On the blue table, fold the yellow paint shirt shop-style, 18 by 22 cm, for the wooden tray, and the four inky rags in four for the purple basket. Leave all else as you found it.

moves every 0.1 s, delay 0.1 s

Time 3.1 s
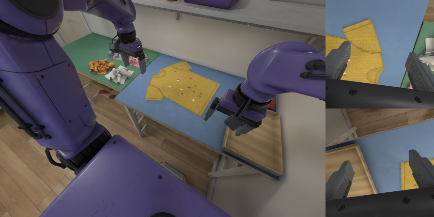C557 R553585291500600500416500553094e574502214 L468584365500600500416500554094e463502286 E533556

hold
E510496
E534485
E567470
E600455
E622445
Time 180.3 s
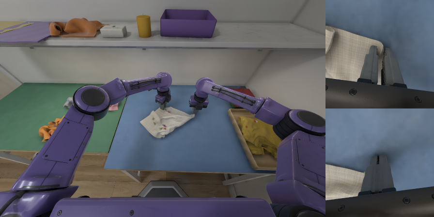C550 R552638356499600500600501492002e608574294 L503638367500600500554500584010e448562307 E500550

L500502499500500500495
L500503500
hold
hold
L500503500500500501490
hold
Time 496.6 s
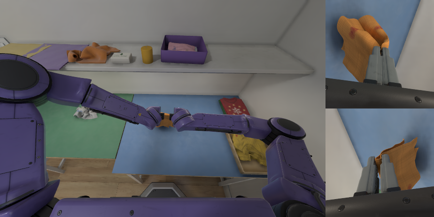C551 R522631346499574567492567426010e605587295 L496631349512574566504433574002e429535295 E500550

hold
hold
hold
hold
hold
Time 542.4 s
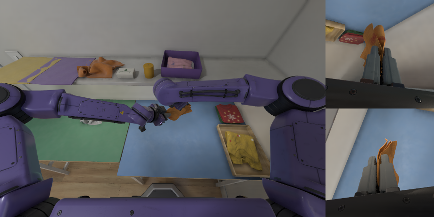C551 R530601345541578548548526416008e589550300 L509616339552568551451474583008e406544292 E500550

R499491494503508518500 L492478501502507518500
R498492494503508518500 L492479501502508518500
R497492494503508518500 L491480501503508518500
R496493493503508518500e518506493 L491480501503508518500
R496494493503508518500 L491481501502508518500
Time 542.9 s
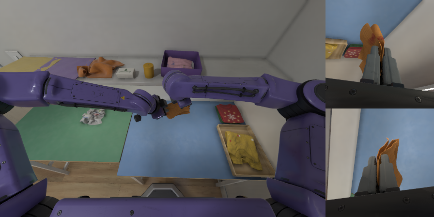C551 R529597343524585547527541413008e597551296 L506607339538579549470460587008e412532286 E500550

R496495492502508518500 L491480501502507518500
R496495493502508518500 L491480501502507518500
R495494493502508518500 L491479501503507518500
R495493494503508518500 L492478501503508518500
R495491495503509518500e515508492 L493475501503508518500
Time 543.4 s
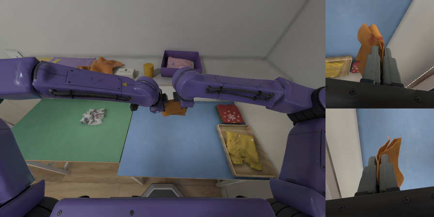C551 R527595340508587548506548413008e604553293 L502599340522584549490452587008e416526283 E500550

R496488496503508517500 L494471501503507518500
R498478497503506512500 L496461501503505513500e508487490
R499466498504503507500 L499451500504503508500e503487487
R500453499505502503500 L500444499504501503500e499488485
R500445499505501501500 L500441499505500501500e499488483
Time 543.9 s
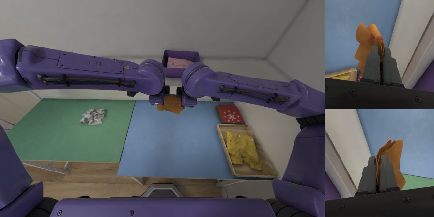C551 R526588339498585552492552415008e607552290 L500585340512585551505448585008e418520279 E500550

R500441499504500500500 L500442499504500500500e500488484
R502439500504500500500 L501443499504500500500e501489485
R503439500504500500500 L503442500504500500500e503489486
R503439501504500500500 L503443501505500500500e505489487
R503438503507500499500 L504442503508500499500e506489487
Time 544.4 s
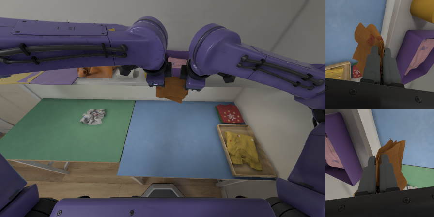C551 R527564339498582557491557418008e605542287 L501562340511582556505443582008e419516273 E500550

R504438508511500499500 L504441507511499499500e508490488
R507440515514501499500 L507442515514499499500
R509443524516501499500 L509443524515499498500
R512447533517501499500e493497503 L512448533517500498500
R513454541518501498500e493503508 L512454540518500498500
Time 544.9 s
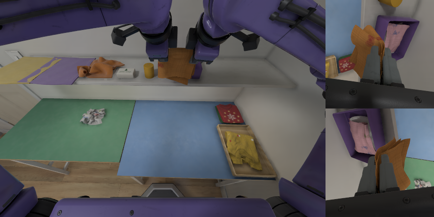C550 R529540344499572569491569428008e602536285 L504539346512572568503431572008e424512270 E500550

R512467548518501498500e494511513 L512467547518500498500
R511479553517501498500e495516515 L510479552516499498500
R510490557515500499500e494519517 L510490557514499499500
R510496561513500499500e493520517 L509496560513500499500
R509501563511500499500e491520517 L509501562512500499500
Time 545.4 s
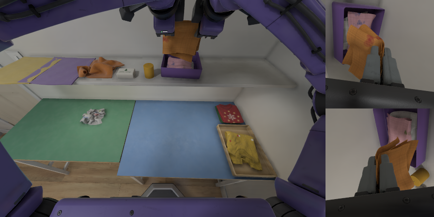C551 R534528366501554584492584446008e599541290 L508528367513554583501416555008e433515276 E500550

R508503563510500499500e489519516 L508504562511500499500
R507506562510500499500e488518516 L508506562510500499500
R507508561510500499500e487516515 L507508561509500499500
R507510561509500499500e485514514 L507510561509500499500
R507512559508500500500e483514514 L506512559508500499500
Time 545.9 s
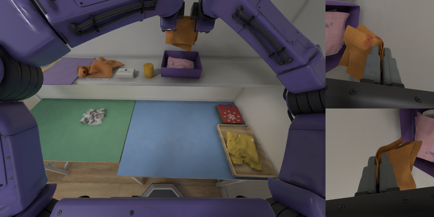C551 R537530388502545589493589455008e594547297 L511529389513544589500411545008e444523287 E500550

R505511550507500500500 L505512550507500499500
R503510538506500500500 L503510538506500499500
R501507523 L502507523
hold
hold
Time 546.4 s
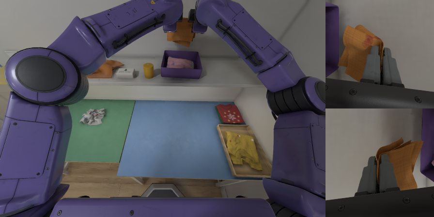C551 R538534405502538592493592462008e589550299 L512533406513538592499408538008e452532293 E500550

R500500500 L500500500
hold
hold
hold
hold
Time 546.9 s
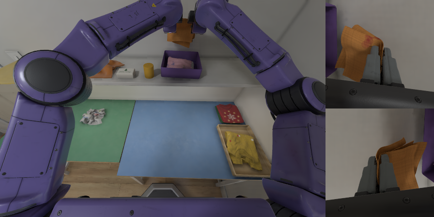C551 R538534406502538593493593463008e589550300 L513533407513537592499407537008e453532293 E500550

hold
hold
hold
R501502503501500500500 L501503503
R503506506 L503506506501500500500
